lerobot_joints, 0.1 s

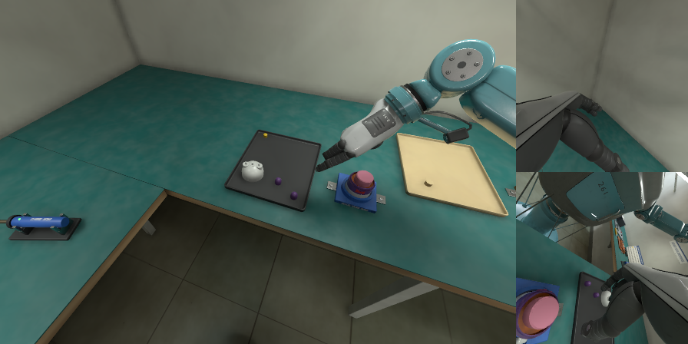R joints 92 43 -65 94 115 -77 -86, 539 -123 95, 31 25 -92, -61 79 2, 45, tips 15 6 125, 15 87 125, 6 44 73. L joints 153 42 -84 117 74 -98 144, 531 152 431, 69 -45 -57, -57 -82 -4, 96, tips 15 12 123, 21 -106 124, 4 -106 125. Torso joints 159. Base. Camera 215 8 407, 66 7 -75, 10 -99 0
{"right_j1.pos": 91.8, "right_j2.pos": 43.2, "right_j3.pos": -65.4, "right_j4.pos": 94.3, "right_j5.pos": 114.7, "right_j6.pos": -77.5, "right_j7.pos": -86.5, "right_grip.pos": 47, "right_thumb_x.pos": 15.0, "right_thumb_y.pos": 5.8, "right_thumb_z.pos": 124.5, "right_index_x.pos": 15.1, "right_index_y.pos": 87.3, "right_index_z.pos": 125.2, "right_middle_x.pos": 6.4, "right_middle_y.pos": 43.8, "right_middle_z.pos": 73.4, "left_j1.pos": 152.9, "left_j2.pos": 41.8, "left_j3.pos": -84.2, "left_j4.pos": 116.7, "left_j5.pos": 73.8, "left_j6.pos": -97.9, "left_j7.pos": 143.7, "left_grip.pos": 100, "left_thumb_x.pos": 15.1, "left_thumb_y.pos": 11.9, "left_thumb_z.pos": 123.1, "left_index_x.pos": 21.2, "left_index_y.pos": -105.7, "left_index_z.pos": 124.2, "left_middle_x.pos": 4.1, "left_middle_y.pos": -106.2, "left_middle_z.pos": 125.3, "t1.pos": 158.9, "forward.pos": 0.0, "left.pos": 0.0, "turn_left.pos": 0.0}

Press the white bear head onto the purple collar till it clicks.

{"right_j1.pos": 96.0, "right_j2.pos": 31.7, "right_j3.pos": -69.4, "right_j4.pos": 85.6, "right_j5.pos": 115.0, "right_j6.pos": -80.2, "right_j7.pos": -85.7, "right_grip.pos": 47, "right_thumb_x.pos": 15.0, "right_thumb_y.pos": 5.8, "right_thumb_z.pos": 124.5, "right_index_x.pos": 15.1, "right_index_y.pos": 88.2, "right_index_z.pos": 125.2, "right_middle_x.pos": 6.4, "right_middle_y.pos": 43.9, "right_middle_z.pos": 73.7, "left_j1.pos": 153.0, "left_j2.pos": 41.8, "left_j3.pos": -84.1, "left_j4.pos": 116.6, "left_j5.pos": 73.9, "left_j6.pos": -97.9, "left_j7.pos": 143.5, "left_grip.pos": 100, "left_thumb_x.pos": 15.1, "left_thumb_y.pos": 11.9, "left_thumb_z.pos": 123.1, "left_index_x.pos": 21.2, "left_index_y.pos": -105.7, "left_index_z.pos": 124.2, "left_middle_x.pos": 4.1, "left_middle_y.pos": -106.2, "left_middle_z.pos": 125.3, "t1.pos": 158.0, "forward.pos": 0.0, "left.pos": 0.0, "turn_left.pos": 0.0}
